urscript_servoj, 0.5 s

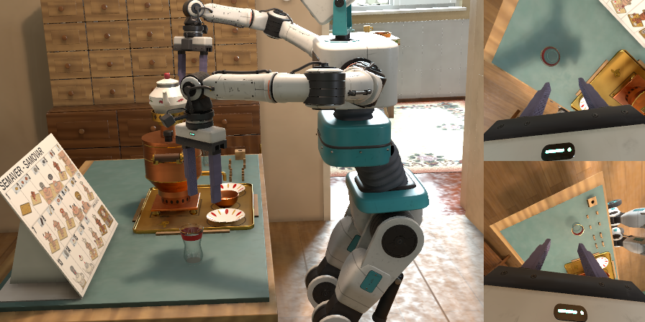R joints 119 51 -105 73 -70 96 -38, 532 -355 286, 7 12 -99, -86 50 0, 71. L joints 114 67 -113 97 99 -88 -107, 452 396 157, 0 -1 -100, 71 -70 0, 73. Torso joints 329. Base. Camera 329 1913 675, 2 -96 -28, -100 -1 -4
servoj([2.0823, 0.8967, -1.8404, 1.2710, -1.2214, 1.6840, -0.6669]) # right
rq_move(114) # right
servoj([1.9839, 1.1736, -1.9680, 1.6918, 1.7307, -1.5392, -1.8673]) # left
rq_move(110) # left
set_torso([0.329])
set_base([0.000, 0.000, 0.0000])

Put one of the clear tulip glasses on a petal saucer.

servoj([1.8772, 1.1650, -1.9621, 1.4313, 1.7038, -1.4780, -2.1140]) # left
set_base([0.000, 0.000, 0.0004])
